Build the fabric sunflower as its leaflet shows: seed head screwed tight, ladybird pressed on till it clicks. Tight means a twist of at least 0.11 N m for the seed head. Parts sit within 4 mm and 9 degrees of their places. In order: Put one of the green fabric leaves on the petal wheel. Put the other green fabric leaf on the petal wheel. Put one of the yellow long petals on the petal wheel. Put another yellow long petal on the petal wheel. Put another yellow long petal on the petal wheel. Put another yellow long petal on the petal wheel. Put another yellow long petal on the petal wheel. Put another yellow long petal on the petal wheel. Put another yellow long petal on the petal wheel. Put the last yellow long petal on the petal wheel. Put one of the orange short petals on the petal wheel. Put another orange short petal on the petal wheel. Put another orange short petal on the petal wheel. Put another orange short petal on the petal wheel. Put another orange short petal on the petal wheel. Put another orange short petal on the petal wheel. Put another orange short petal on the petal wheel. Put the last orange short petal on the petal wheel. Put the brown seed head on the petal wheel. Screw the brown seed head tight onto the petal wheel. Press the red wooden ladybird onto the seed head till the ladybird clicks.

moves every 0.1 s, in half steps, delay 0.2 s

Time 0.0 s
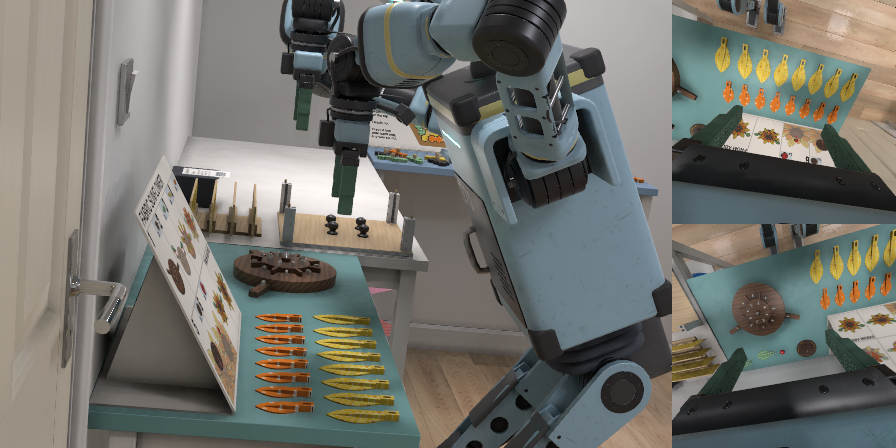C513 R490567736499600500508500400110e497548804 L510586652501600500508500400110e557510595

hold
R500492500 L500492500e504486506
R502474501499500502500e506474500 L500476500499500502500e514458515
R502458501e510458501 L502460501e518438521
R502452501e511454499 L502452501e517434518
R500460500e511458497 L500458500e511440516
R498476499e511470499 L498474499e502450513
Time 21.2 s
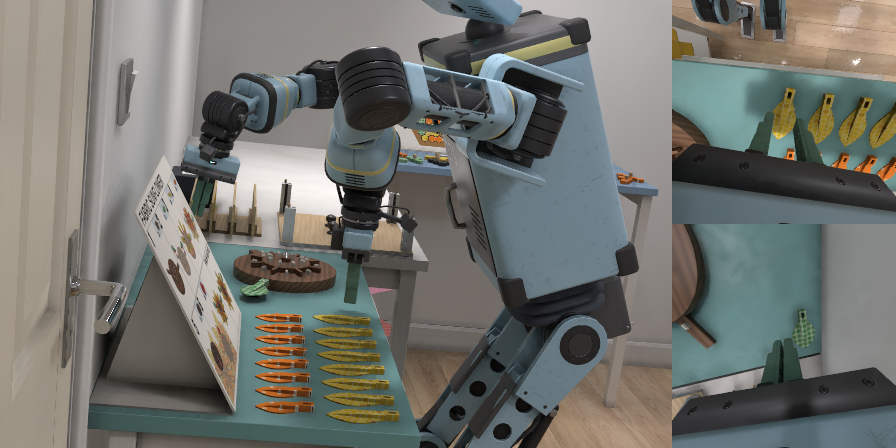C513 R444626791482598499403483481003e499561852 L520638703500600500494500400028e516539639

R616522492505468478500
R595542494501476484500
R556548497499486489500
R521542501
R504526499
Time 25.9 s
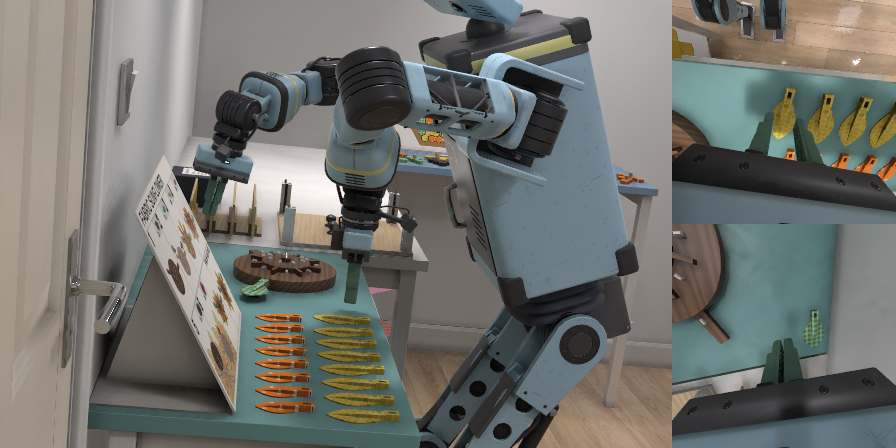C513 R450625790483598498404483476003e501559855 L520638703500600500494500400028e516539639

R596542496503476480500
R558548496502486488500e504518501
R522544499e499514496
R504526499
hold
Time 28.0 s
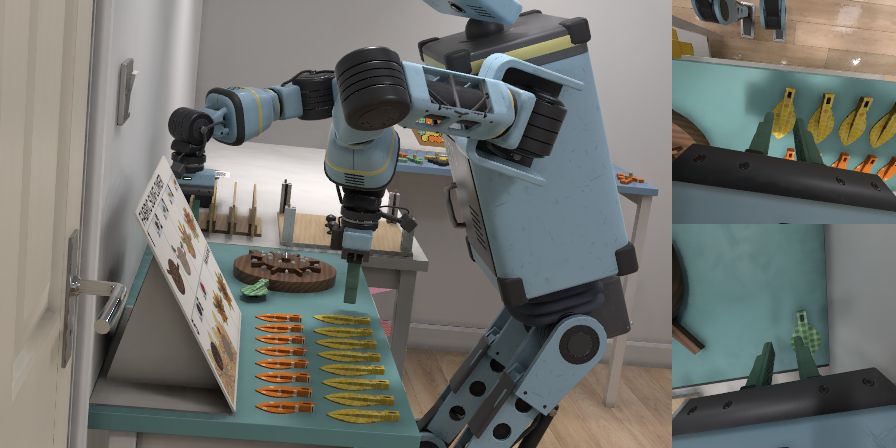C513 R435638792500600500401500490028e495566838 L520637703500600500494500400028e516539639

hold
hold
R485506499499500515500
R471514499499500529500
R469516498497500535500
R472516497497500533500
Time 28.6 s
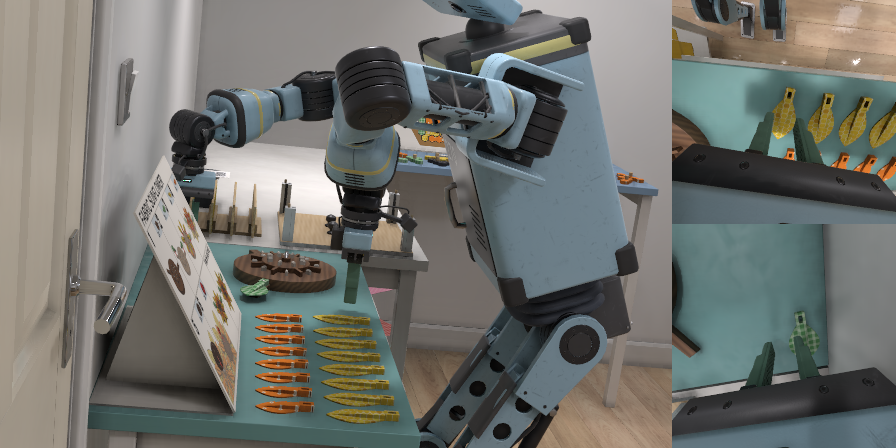C513 R433638792495600500401495489028e495566839 L520637703500600500494500400028e516539639

R480518497497500522500
R488522498499500510500e502504501
hold
R498504499499500502500
hold
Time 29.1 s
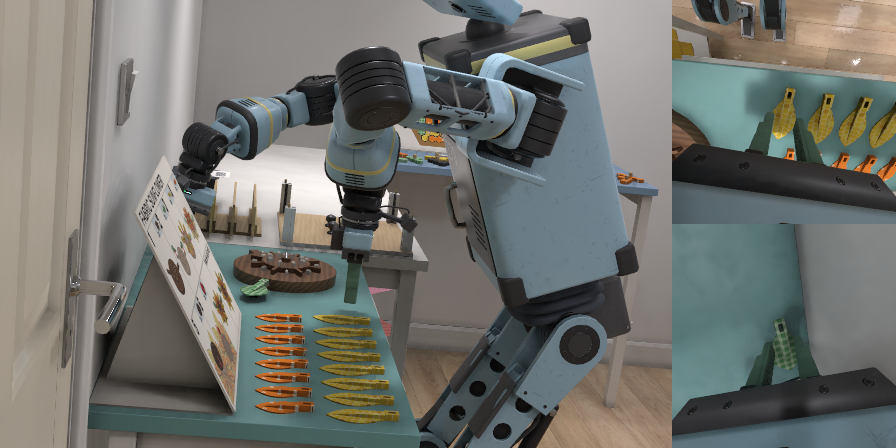C513 R427644792472596498404472490028e497568843 L520638703500600500494500400028e516539639

hold
hold
R500502500500500500479
hold
hold
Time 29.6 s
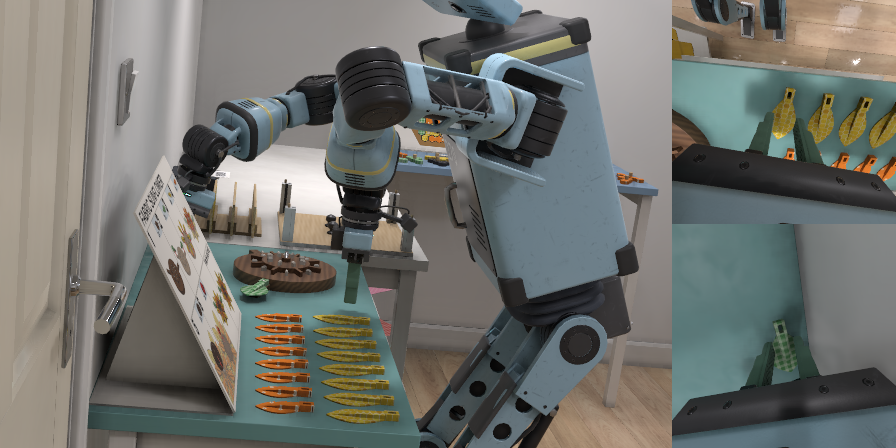C513 R427644792472596498405472490020e497568843 L520637703500600500494500400028e516539639

hold
R499498502
R499474502
R504444499
R531420496
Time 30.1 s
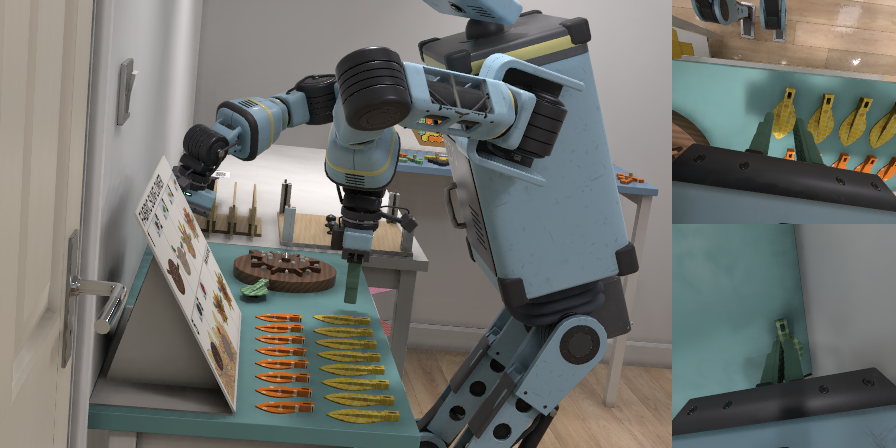C513 R427641792472596498405472490004e497567844 L520638703500600500494500400028e516539639

R563416494501498496500
R597442494504486487500
R622476494507474479500
R633496494508464471500
R631506493507462466500e512492521
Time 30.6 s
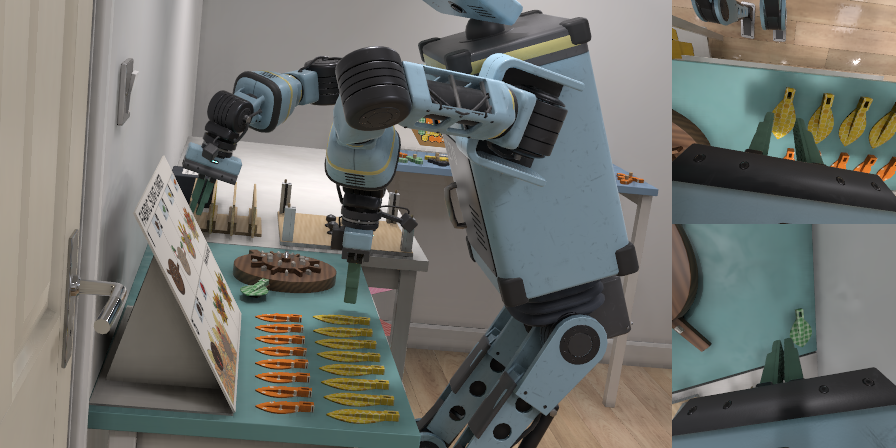C513 R447625791479598498404479480004e501558855 L520637703500600500494500400028e516539639

R618524493505468472500
R595540494504476480500
R556548497502486488500
R519542500
R504524499
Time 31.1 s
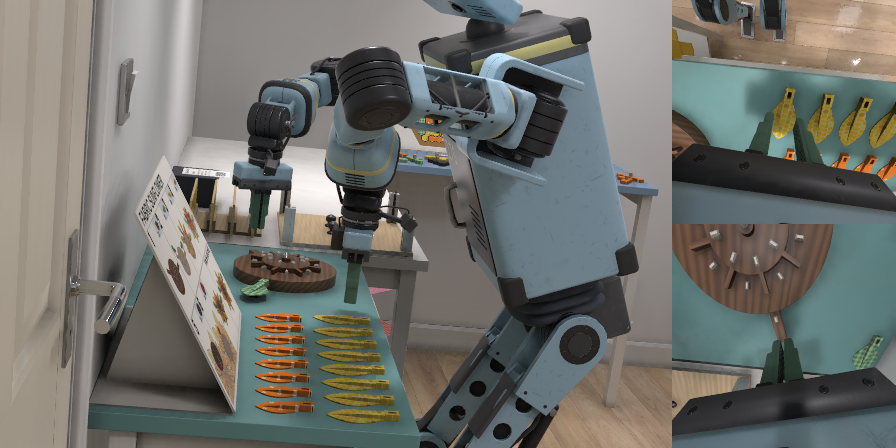C513 R473631789499600500410499455004e503559859 L520637703500600500494500400028e516539639

R501508498
hold
R500500500
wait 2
R487480502500502500524
R467464504500506500500
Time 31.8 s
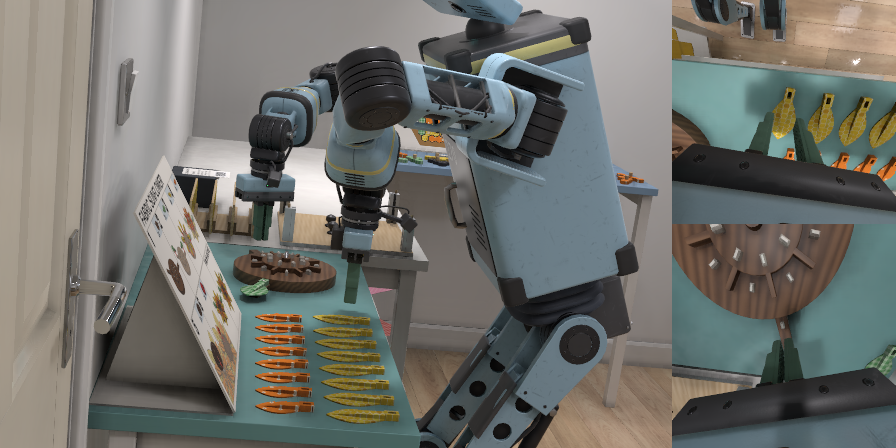C513 R474635789500600500411500455004e503562859 L520637703500600500494500400028e516539639

R433466505500528500500
R405480506500548500500
R389490510500548500500e475494456
R389502510500536500500e472498446
R392518508501520503500
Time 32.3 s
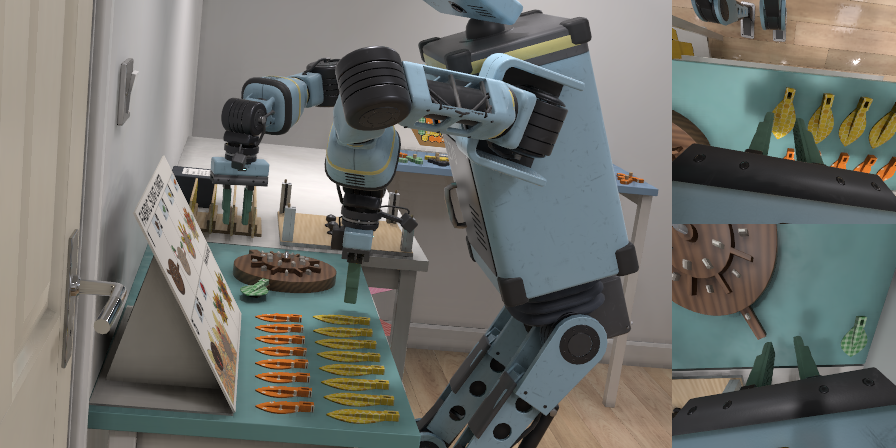C513 R455629791501600500402501482028e499559853 L520637703500600500494500400028e516539639

R405536508
R441544506
R478540503
R496524501
R500508500
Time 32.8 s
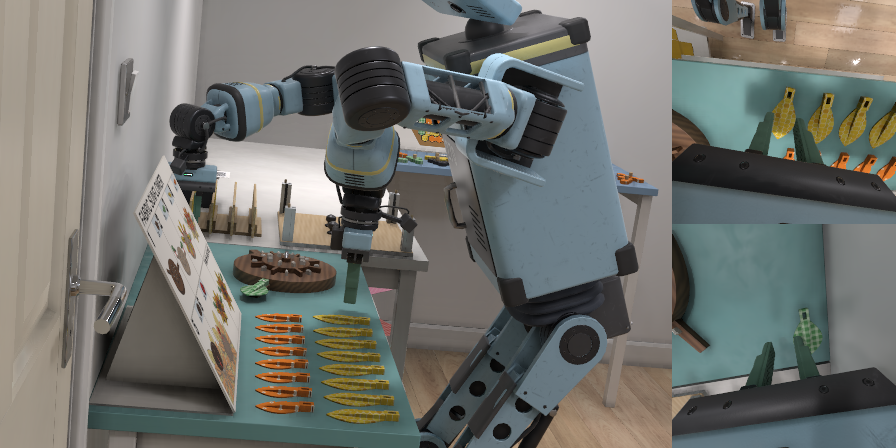C513 R435636793501600500400501491028e494563840 L520638703500600500494500400028e516539639

R500502500500500500500
hold
hold
hold
R485506499499500516500
R469512498497502533500
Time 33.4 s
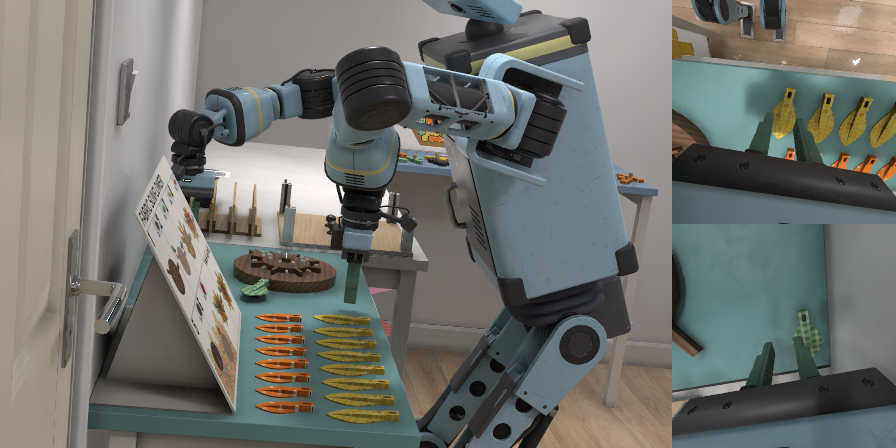C513 R435638793500600500400500491028e494565838 L520637703500600500494500400028e516539639

R465514497496502537500
R467514497497500535500
R477520499498500525500
R488522498500500513500
R496516499
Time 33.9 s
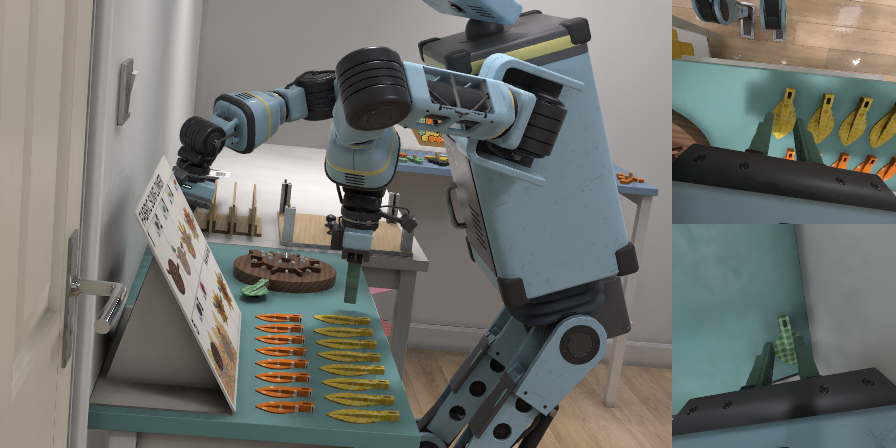C513 R427641792473596498404473492028e497567844 L520637703500600500494500400028e516539639

R500506500499500502500
hold
hold
hold
R500504500500500500479
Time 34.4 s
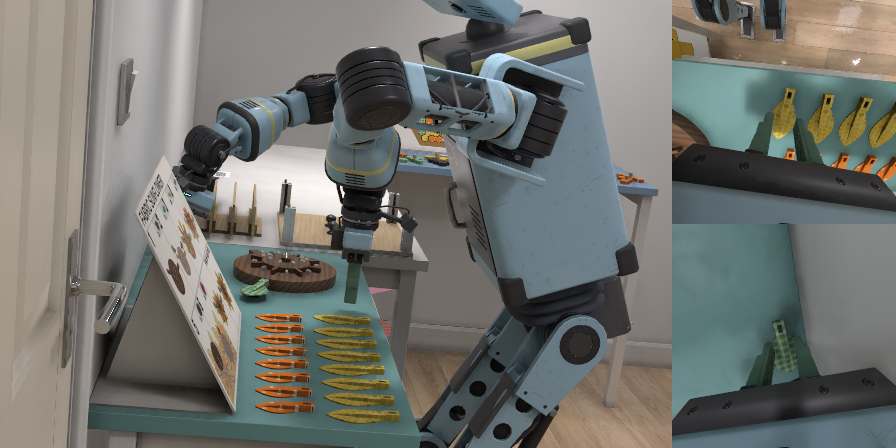C513 R426643792469595498405469492028e497568844 L520637703500600500494500400028e516539639

hold
hold
hold
hold
hold
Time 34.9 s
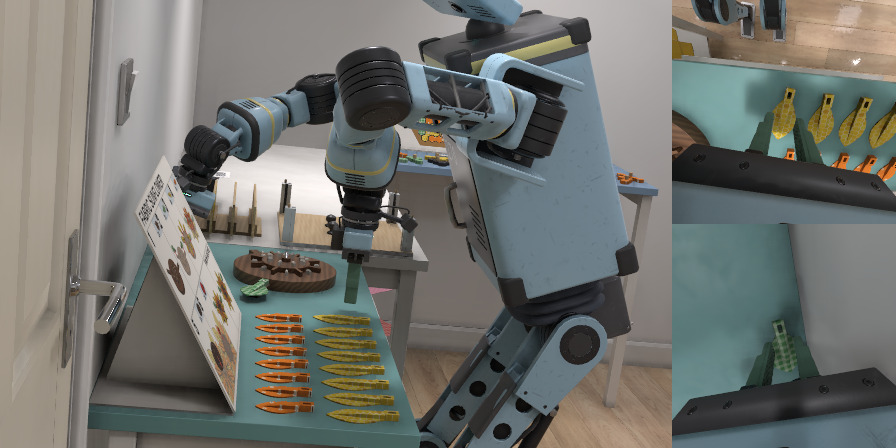C513 R426644792469595498405469492014e497568844 L520638703500600500494500400028e516539639

R502502501
R501482503
R502454501
R522424499
R552410494501500498500
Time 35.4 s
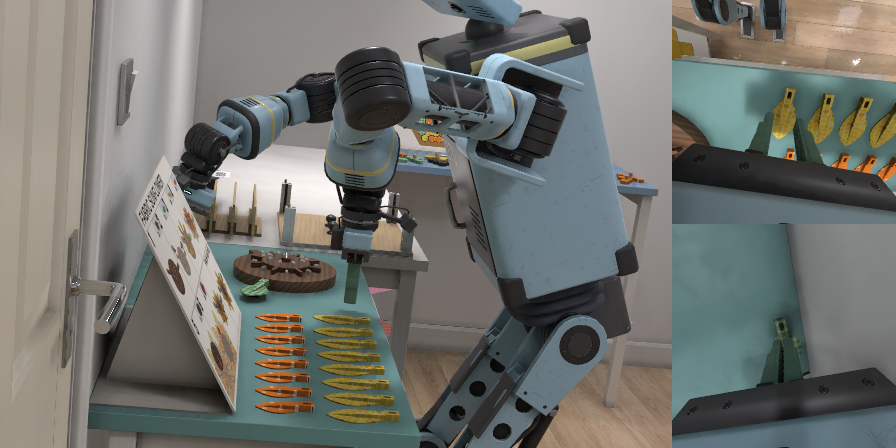C513 R426639792469595498405469492003e497565845 L520637703500600500494500400028e516539639

R588432496504490489500
R618468493507476479500e518468542
R633492494508466469500
R637500493509458465500
R626518494506462468500
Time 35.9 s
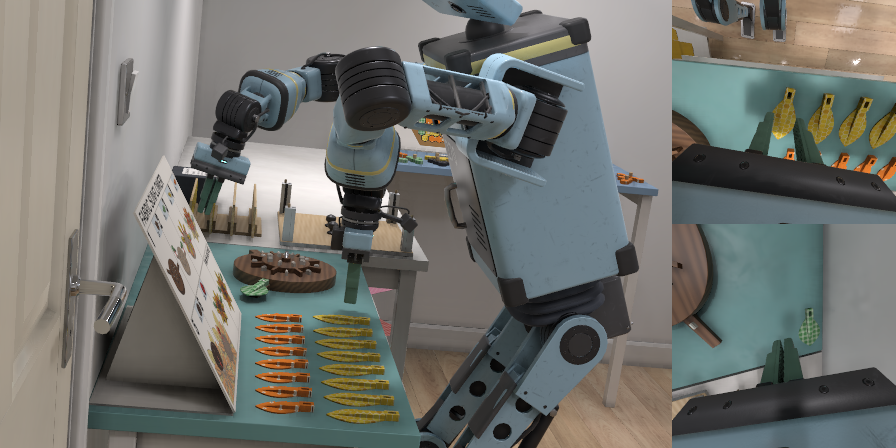C513 R451625791482598498405482476003e501556857 L520638703500600500494500400028e516539639

R607538496504472474500
R568548497503484484500
R528546499
R506530500
R502512501
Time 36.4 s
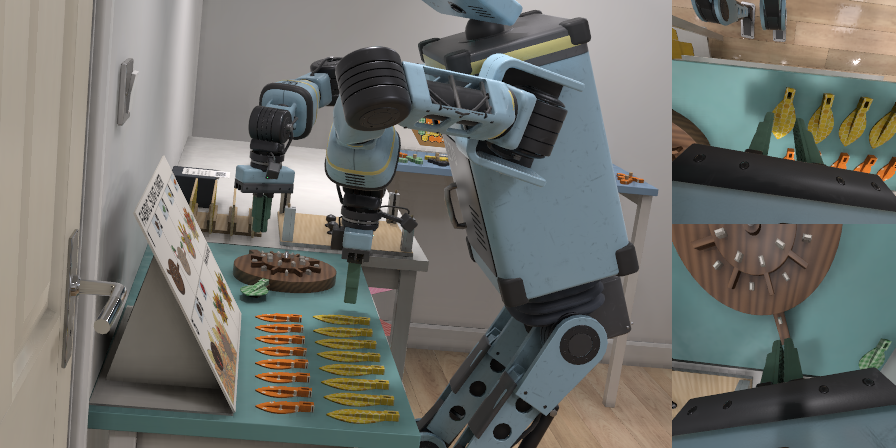C513 R474632790499600500411499455003e503559859 L520637703500600500494500400028e516539639

hold
hold
hold
R485482499501500498525
R466466499500506500500e492478491
R434468501500528500500e485480480
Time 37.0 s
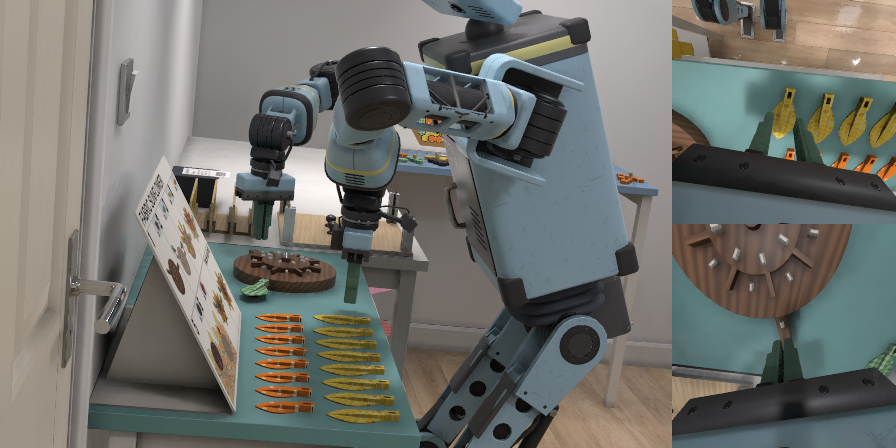C513 R473634790500600500411500455009e503560859 L520637703500600500494500400028e516539639

R406480504500548500500e479492468
R391492504500548500500e475500454
R389500503500536500500
R393520504500518500500
R406538504
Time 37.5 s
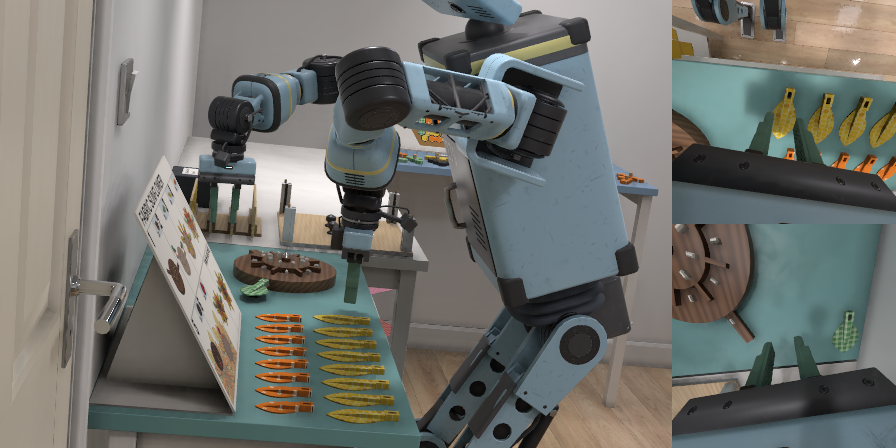C513 R451628790501600500401501485028e499558852 L520637703500600500494500400028e516539639

R442542502501500503500
R478540501
R495524503
R500508500
hold
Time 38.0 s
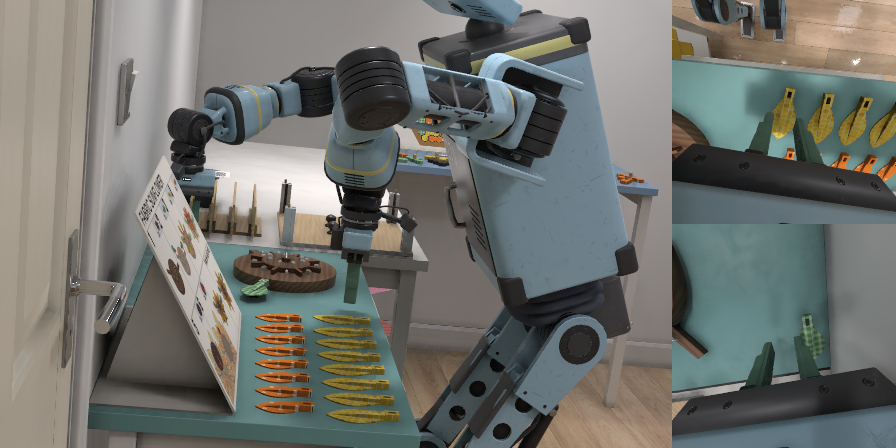C513 R435638791501600500400501490028e494564837 L520637703500600500494500400028e516539639

hold
hold
R489502501498500512472
R478506503498500525500
R471506505497502539500
R465506505496502549500
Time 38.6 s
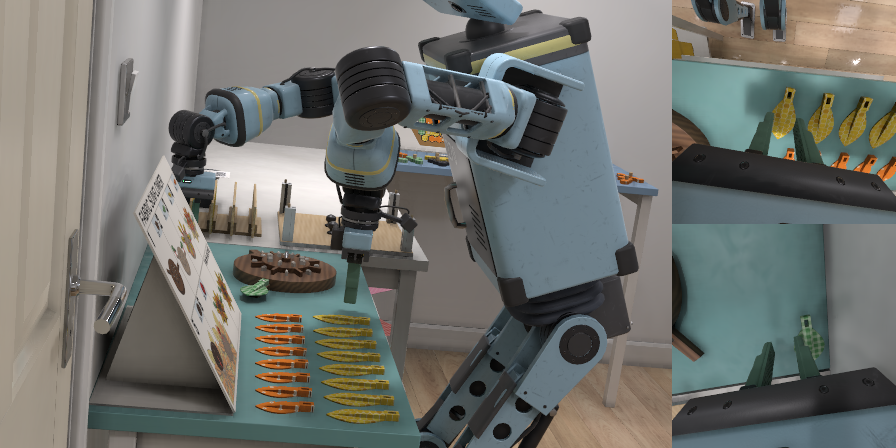C513 R434638790497600500401497490028e494564838 L520637703500600500494500400028e516539639

R461504504495500553500
R461504504494500551500
R467504504497500535500
R474504502498500518500
R485502501499500508500
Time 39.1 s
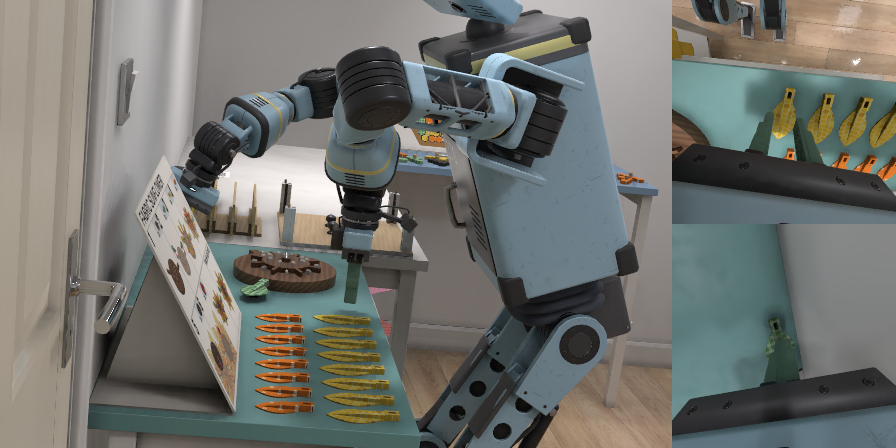C513 R424640792452588496413452493000e499566849 L520637703500600500494500400028e516539639

R495502503
hold
hold
hold
R495508503
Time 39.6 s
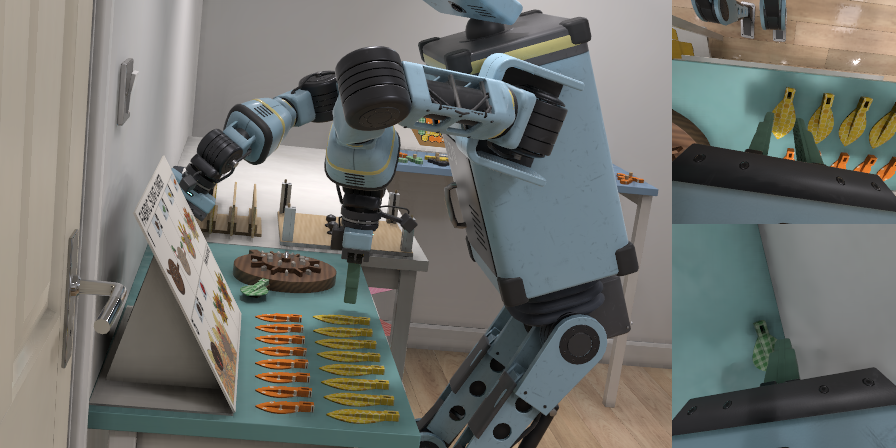C513 R421640792447585496415447493000e499567848 L520637703500600500494500400028e516539639

R492516504
R495520503
R497518501
R501510498
R504504499
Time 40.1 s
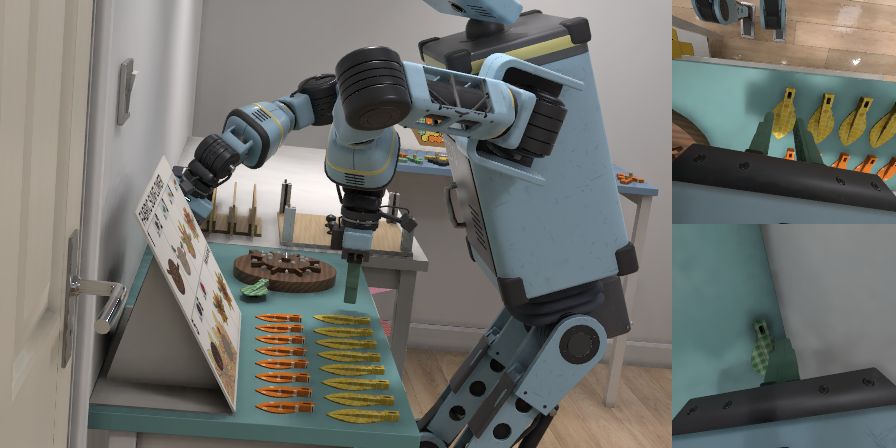C513 R419644793447585496415447493000e499569847 L520637703500600500494500400028e516539639

R515504501
R527504503
R535504503
R539504504e509494524
R537504504e508494520
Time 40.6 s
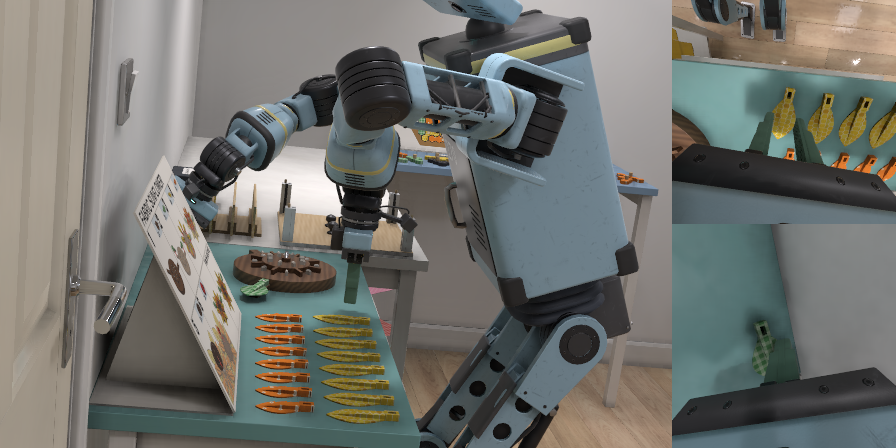C513 R424644793447585496416447493000e500569850 L520638703500600500494500400028e516539639

R528504503
R518504502
R508502501
R502484501
R498468499
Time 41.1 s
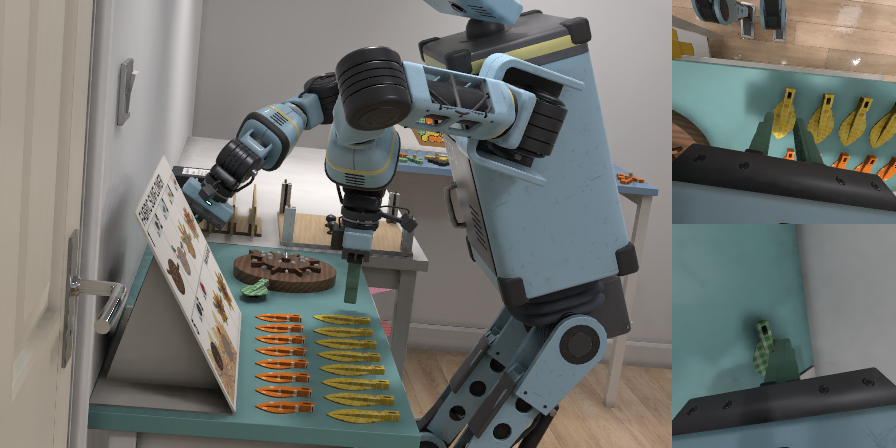C513 R430644794447585496416447493000e502568854 L520638703500600500494500400028e516539639

R496472499
hold
hold
hold
R503498499499500489528
R509498499501502477500
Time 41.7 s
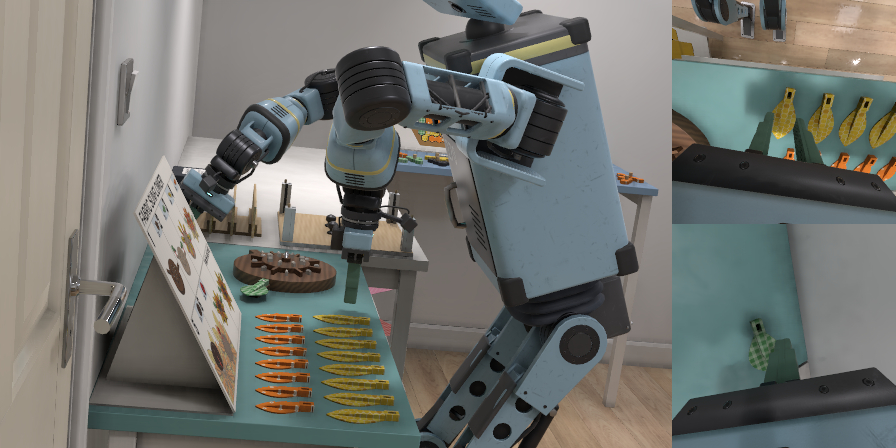C513 R430639794447585496415447493000e502566855 L520637703500600500494500400028e516539639

R511498497504502463500
R516498497505500453500
R518496497504500451500
R518494496503500453500
R516494497502500463500
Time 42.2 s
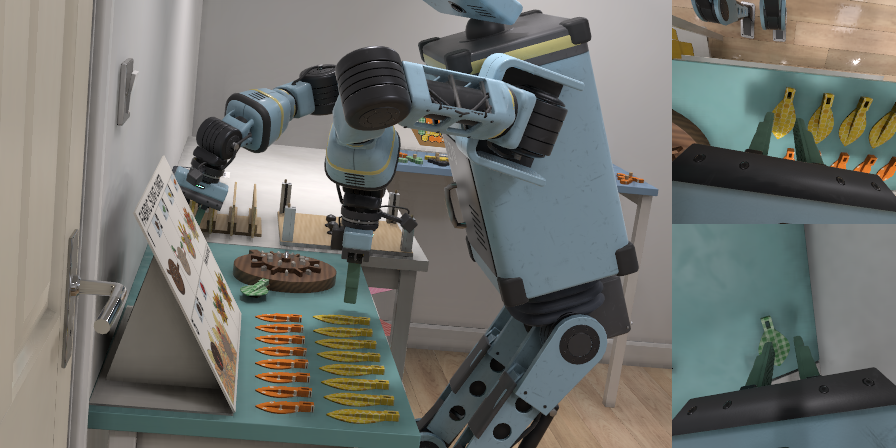C513 R434639793480598499402480492028e497563847 L520637703500600500494500400028e516539639

R509496497502500475500
R504500499502500488500
R503500499
hold
hold
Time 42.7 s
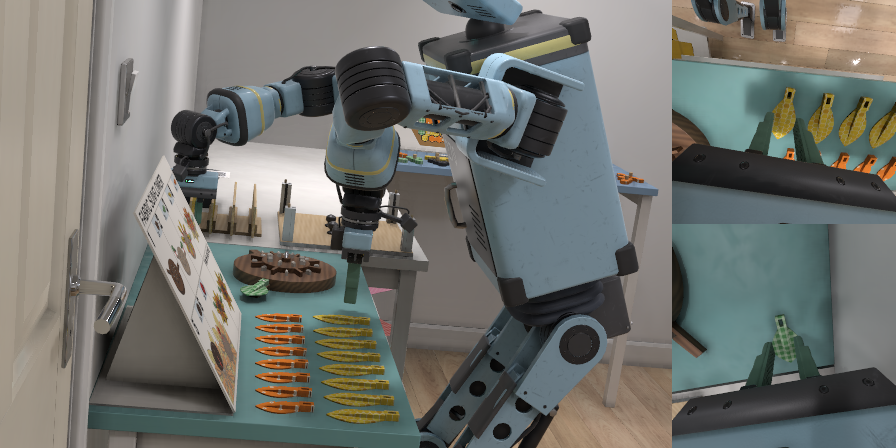C513 R436638792500600500400500492028e494563839 L520637703500600500494500400028e516539639

hold
R498516499500502500500
R498530499
R500532500
R499524502
R500514500
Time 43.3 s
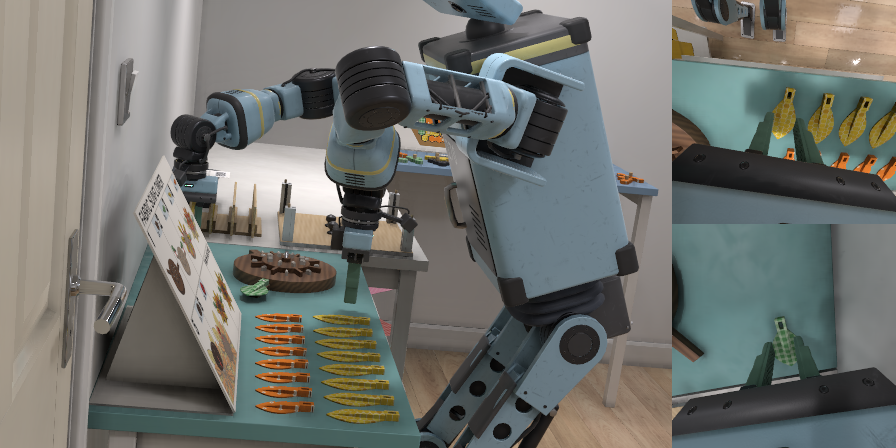C513 R436642792500600500400500493028e494566838 L520637703500600500494500400028e516539639

hold
hold
hold
R500500500500502500478
hold
hold
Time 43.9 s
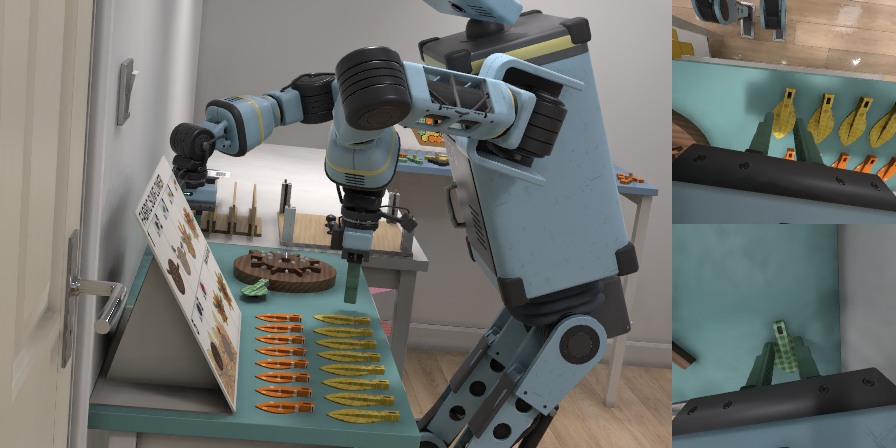C513 R436644792500600500400500493028e495567837 L520637703500600500494500400028e516539639

hold
hold
hold
R500486500
R500464500
R513440500
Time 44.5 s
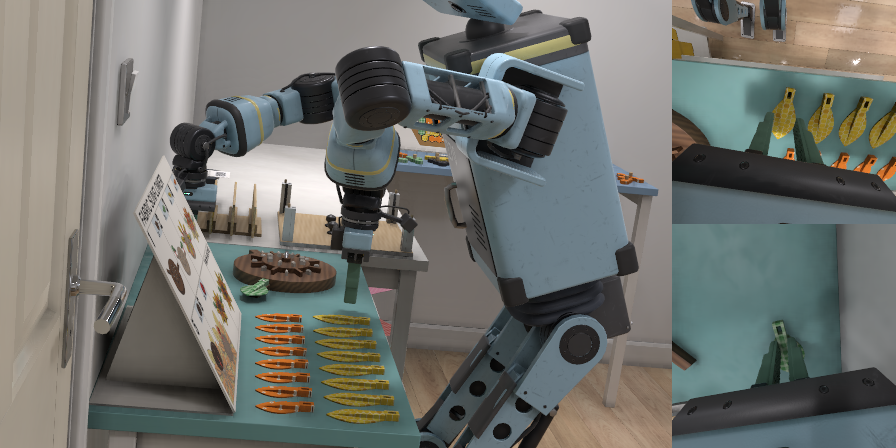C513 R436644792500600500400500493012e494566838 L520637703500600500494500400028e516539639

R534422499
R561428495498492499500e513452555
R589454494499482497500
R606480493501470498500
R611494490501456498500
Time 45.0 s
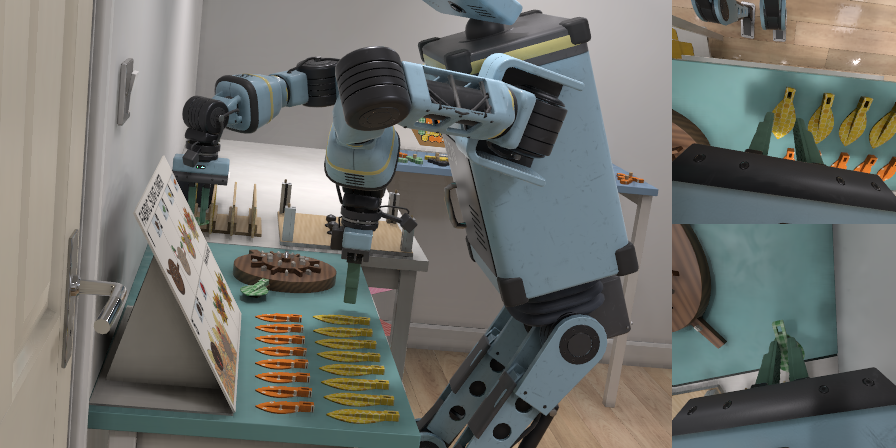C513 R446628792499600500401499489012e497556850 L520638703500600500494500400028e516539639

R604514490499456497500
R589536494499466497500
R563548496499478497500
R528544497
R507532498
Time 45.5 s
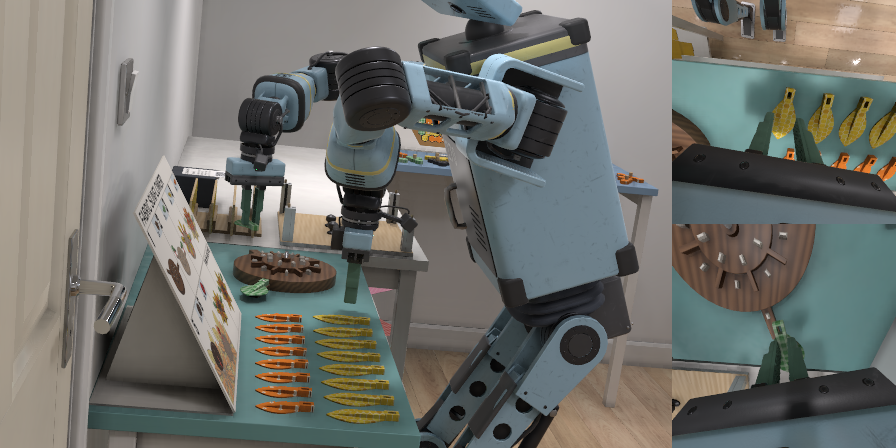C513 R471629790500600500409500459012e502557859 L520637703500600500494500400028e516539639

hold
hold
hold
hold
hold
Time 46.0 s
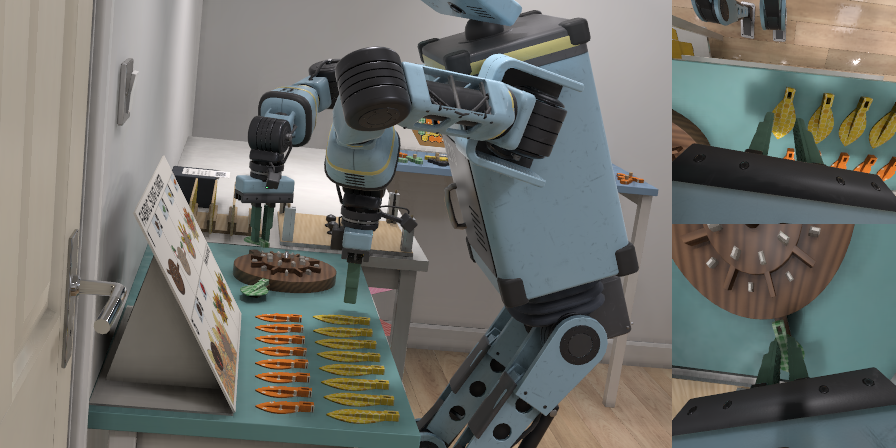C513 R474636790500600500411500455012e503560859 L520637703500600500494500400028e516539639

R499502502
R497506501
R496510501
R496512501
R497512501
R500510500
R500510500
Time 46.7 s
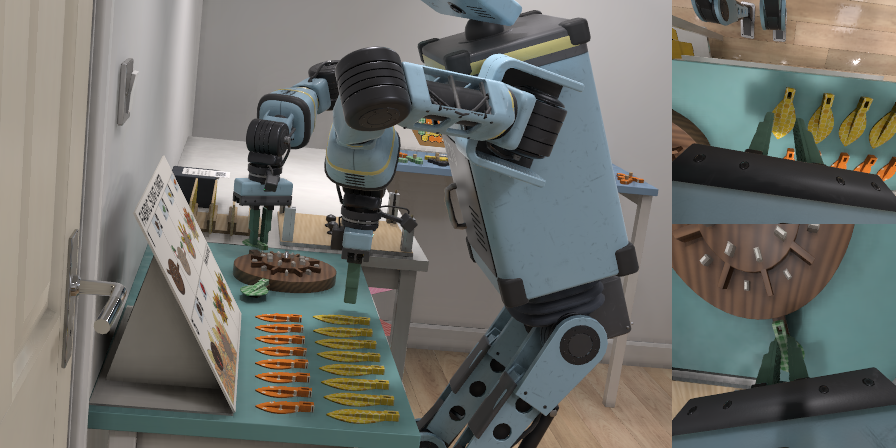C513 R473638790500600500411500455012e503561858 L520637703500600500494500400028e516539639

R500512500
R500512500e497498495
hold
hold
hold
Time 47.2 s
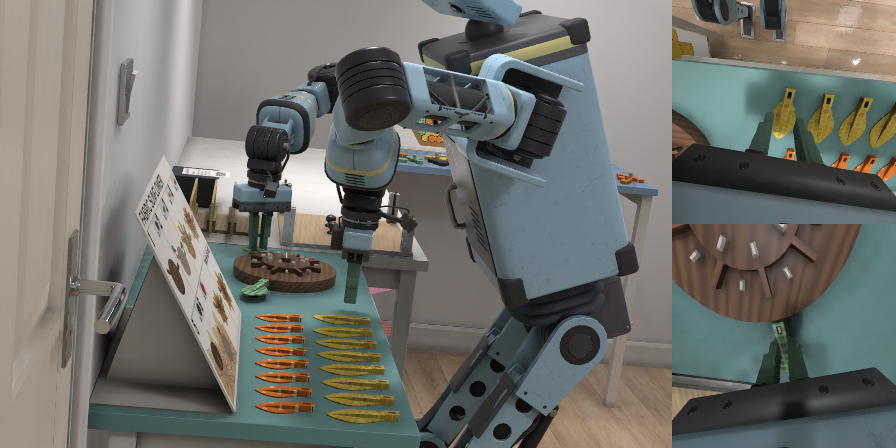C513 R473641790500600500411500455012e502562858 L520637703500600500494500400028e516539639

hold
R500502500500498500517
hold
R500502500500500500500
hold
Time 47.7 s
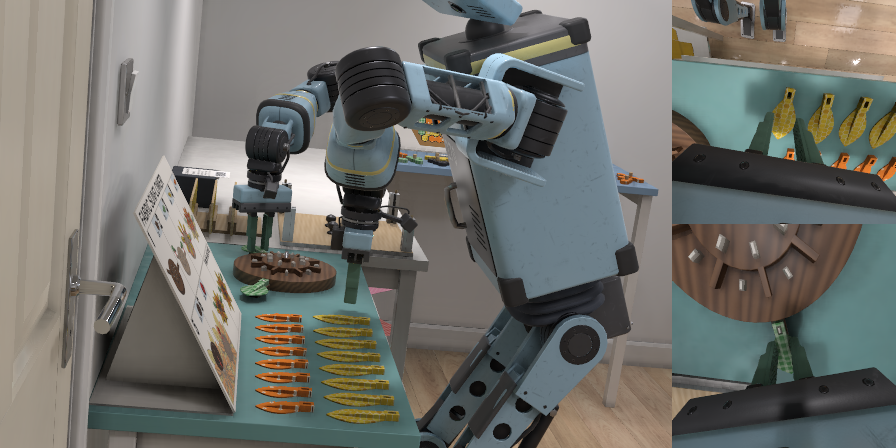C513 R473641790500600500411500454026e502562857 L520638703500600500494500400028e516539639

R500486500
R500460500500498500500
R501428511500486500500
R506402532500460500500
R511396554500438500500
